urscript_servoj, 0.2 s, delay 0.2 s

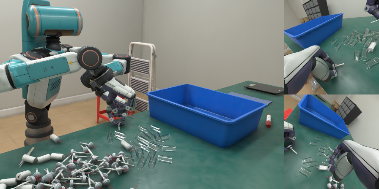R joints 78 91 -50 114 90 -67 10, 508 -407 113, 0 0 -100, 97 24 0, 0, tips 17 41 103, 20 51 102, 6 34 80, -8 29 72, -17 28 67. L joints 100 -7 -93 103 42 -92 131, 470 -255 16, 9 -40 -91, -98 -21 0, 3, tips 15 -32 122, 16 -65 123, 7 -35 86, -8 -31 77, -18 -32 69. Torso joints 178. Camera 603 -1140 413, -4 95 -29, 100 6 3
servoj([1.3647, 1.5947, -0.8672, 1.9853, 1.5729, -1.1624, 0.1738]) # right
rq_move(255) # right
set_thumb([0.017, 0.041, 0.103]) # right
set_index([0.020, 0.051, 0.102]) # right
set_middle([0.006, 0.034, 0.080]) # right
set_ring([-0.008, 0.029, 0.072]) # right
set_little([-0.017, 0.028, 0.067]) # right
servoj([1.7400, -0.1304, -1.6169, 1.7922, 0.7301, -1.6034, 2.2784]) # left
rq_move(246) # left
set_thumb([0.015, -0.032, 0.122]) # left
set_index([0.016, -0.065, 0.123]) # left
set_middle([0.007, -0.035, 0.086]) # left
set_ring([-0.008, -0.031, 0.077]) # left
set_little([-0.018, -0.032, 0.069]) # left
set_torso([0.178])

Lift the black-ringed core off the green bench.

servoj([1.3901, 1.4948, -0.8408, 1.9354, 1.5839, -1.3513, 0.1170]) # right
set_thumb([0.018, 0.044, 0.102]) # right
set_index([0.021, 0.049, 0.100]) # right
set_ring([-0.008, 0.029, 0.070]) # right
set_little([-0.016, 0.029, 0.067]) # right
servoj([1.7843, -0.1170, -1.5562, 1.8336, 0.7530, -1.6420, 2.2511]) # left
rq_move(248) # left
set_thumb([0.015, -0.033, 0.122]) # left
set_index([0.016, -0.064, 0.123]) # left
set_middle([0.007, -0.036, 0.086]) # left
set_ring([-0.009, -0.031, 0.076]) # left
set_little([-0.017, -0.032, 0.069]) # left
